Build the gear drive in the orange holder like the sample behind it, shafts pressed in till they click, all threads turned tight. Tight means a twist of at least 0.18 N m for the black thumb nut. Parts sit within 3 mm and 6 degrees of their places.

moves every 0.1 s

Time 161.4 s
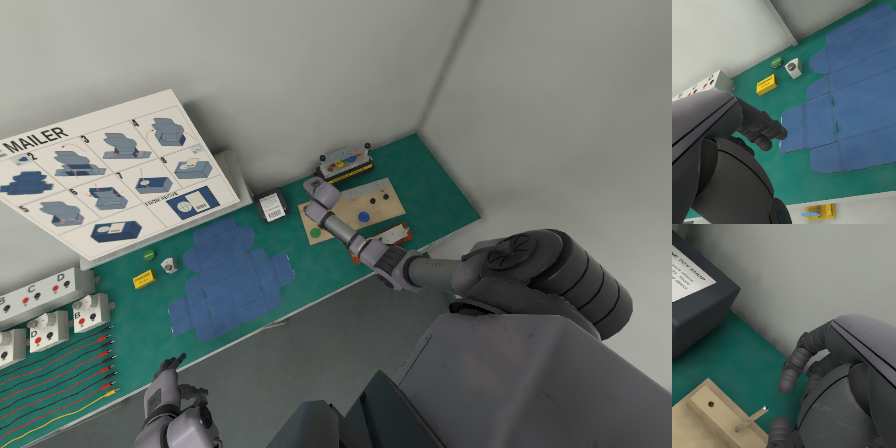C569 R476711362497600506448493585010t516529608i522564610m505543574r489540566l473537560e540649276 L402682208500600500574500433096t515512623i526395624m505394625r484394622l460398603e478644136

R496515501
R496518501t500502500i500498500
R498517500t500505500i500495500
R499513500
Ri500495500
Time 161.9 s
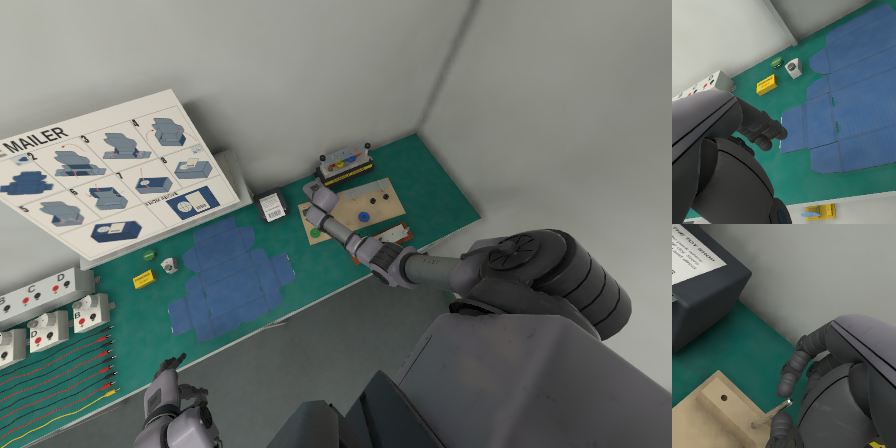C569 R474719362496600506449493586003t516533608i522559610m505543574r489540566l473537560e537647279 L402681208500600500574500433096t515512623i526395624m505394625r484394622l460398603e478644136

R500503500t500502500i500495500
Rt500502500i500495500
Rt500503500i500495500
Rt500503500i500495500
Rt500504500i500496500
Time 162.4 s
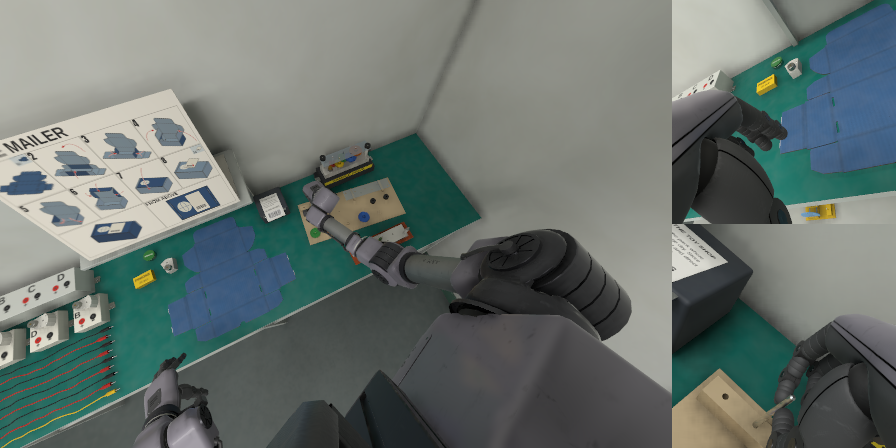C569 R474719362496600506449493586000t516536609i521552610m505543574r489540566l473537560e537647279 L402682208500600500574500433096t515512623i526395624m505394625r484394622l460398603e478644136

Rt500500499i500499499
Rt500502498i500498498m500500499r500500499l500500499
Rt501504497i500496497m500500497r500500497l500500497
hold
R500498500m500500497r500500497
